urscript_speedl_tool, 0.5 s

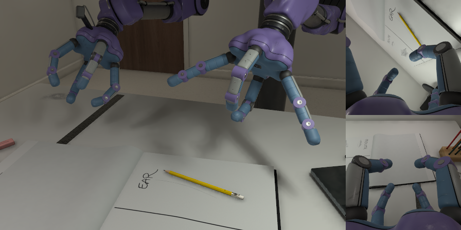R -238 277 676, -29 54 -79, -53 60 60, 81, tips 0 -50 179, 50 0 179, 0 51 179, -50 0 179. L 102 276 522, -50 69 -52, 28 70 66, 45, tips 0 32 163, 146 0 157, 0 -32 163, -146 0 158. Camera 430, -2 46 89, 100 4 0

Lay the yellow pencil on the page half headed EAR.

speedl(in_tool([0.002, -0.002, -0.012, 0.00, 0.00, 0.00]), a=5) # right
rq_move(150) # right
set_thumb([0.000, 0.000, 0.000]) # right
set_index([0.000, 0.000, 0.000]) # right
set_middle([0.000, 0.000, 0.000]) # right
set_ring([0.000, 0.000, 0.000]) # right
speedl(in_tool([-0.002, 0.001, -0.007, 0.03, 0.02, -0.01]), a=5) # left
rq_move(197) # left
set_thumb([0.000, 0.000, 0.000]) # left
set_index([0.000, 0.000, 0.000]) # left
set_middle([0.000, 0.000, 0.000]) # left
set_ring([0.000, 0.000, 0.000]) # left
